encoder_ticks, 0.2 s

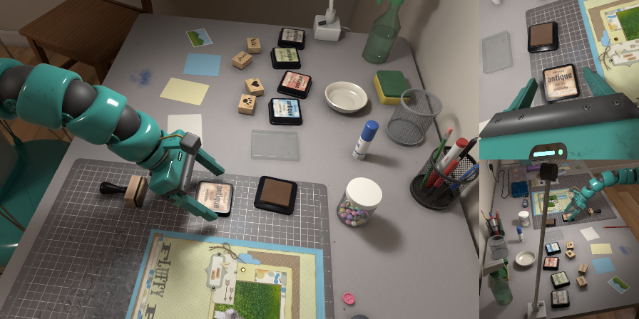R joints -17 7 25 16 47 -17 -2, 760 -311 31, 67 0 -74, 0 -100 0, 90. Torso joints 725. Camera 824 -675 592, -3 62 -78, 99 10 4
1853,2125,2331,2233,2587,1853,2020,90,725

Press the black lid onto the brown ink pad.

1847,2126,2323,2226,2580,1860,2007,90,725
